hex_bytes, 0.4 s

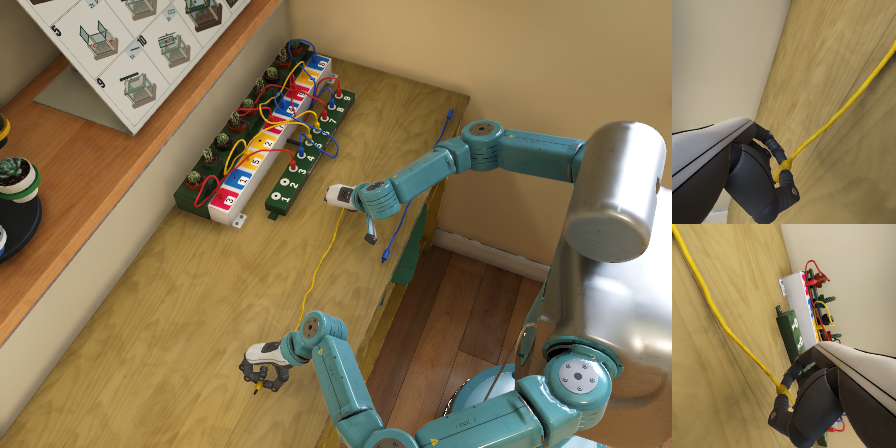R 28 1200 923, 16 86 49, -93 -4 37, 1, tips 17 36 105, 20 58 108, 7 45 62. L -152 1194 450, -19 87 -45, 94 3 -35, 0, tips 17 -36 105, 20 -58 107, 6 -44 63. Base. Camera 2035, 0 81 58, 100 0 0

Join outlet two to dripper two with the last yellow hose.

6A87F765F757A22A50FFF8007F38007FB80D8018007FE8117FF7D6568871B1D69CFFF7FF80E8008057F4800800800800800800800
